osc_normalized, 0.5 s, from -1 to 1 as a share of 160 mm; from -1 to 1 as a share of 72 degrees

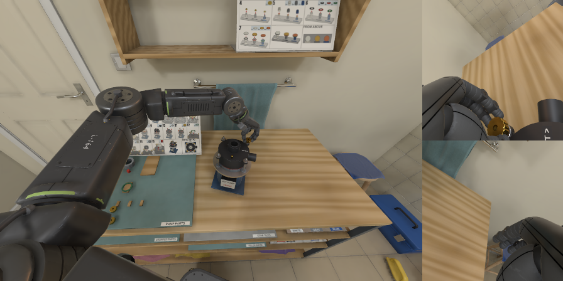R 419 -385 383, 0 0 -100, 100 0 0, 81, tips 13 -10 103, 18 89 104, 3 90 105, -11 90 102, -24 88 86. L 590 14 230, -1 2 -100, -62 78 3, 17, tips 13 -26 104, 21 -55 106, 4 -55 105, -9 -36 47, -18 -35 43. Base. Head 18 42. Camera 134 24 613, 71 23 -67, 31 -95 0

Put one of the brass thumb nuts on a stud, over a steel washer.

[0.000, 0.000, 0.000, 0.000, 0.000, 0.000, -1.00, 0.000, 0.000, 0.000, 0.000, 0.000, 0.000, 0.000, 0.000, 0.000, 0.000, 0.000, 0.000, 0.000, 0.000, 0.000, 0.001, -0.003, 0.001, -0.009, -0.005, -0.469, 0.96, 0.000, 0.000, 0.000, 0.000, 0.009, -0.003, 0.000, 0.000, 0.000, 0.000, 0.000, 0.000, 0.000, 0.000, 0.000, 0.000, 0.000, 0.000, 0.000, 0.000]
